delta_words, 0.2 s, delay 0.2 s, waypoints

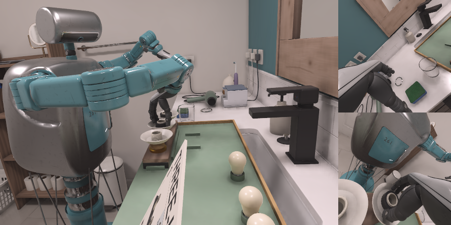R -53 258 785, -1 100 0, -65 -1 76, 56, tips 15 11 125, 24 82 126, 6 83 126. L -3 141 1177, 0 100 0, -99 0 11, 96, tips 15 12 123, 21 -106 124, 4 -106 125. Base. Camera 368, -3 28 96, 100 9 0

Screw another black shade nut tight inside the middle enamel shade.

R away 1 tipnear 1 ccw 52 open 1t500500500i500500500m500500500 L right 0 tipaway 0 B500500500
